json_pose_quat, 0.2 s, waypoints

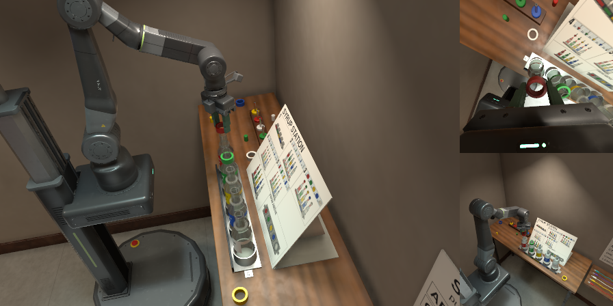R 462 -39 229, 0 0 -100, 56 -83 0, 40. Base. Camera 425 -963 892, 4 76 -65, 98 -15 -11
{"arm": {"position": [0.462, -0.039, 0.229], "rotation": [0.002, -0.955, -0.296, -0.003], "gripper": 0.040}, "base": [0.000, 0.000, 0.000]}

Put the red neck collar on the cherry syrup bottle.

{"arm": {"position": [0.462, -0.039, 0.227], "rotation": [0.001, -0.955, -0.295, -0.002], "gripper": 0.001}}
